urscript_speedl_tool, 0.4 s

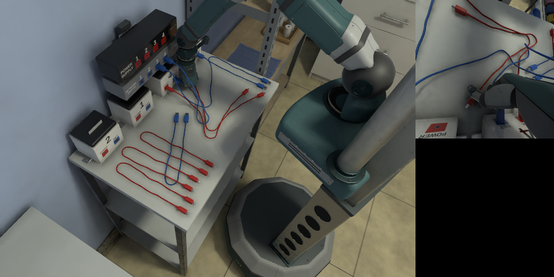R -48 828 848, -26 77 58, 27 64 -72, 0, tips 59 54 110, 21 45 119, 6 39 63. Base. Camera 841, 4 82 56, 100 -5 0

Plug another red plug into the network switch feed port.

speedl(in_tool([0.004, -0.009, -0.012, -0.03, 0.01, 0.00]), a=5)
rq_move(255)
set_thumb([0.000, 0.000, 0.000])
set_index([0.000, 0.000, 0.000])
set_middle([0.000, 0.000, 0.000])
set_base([0.000, 0.000, 0.000])
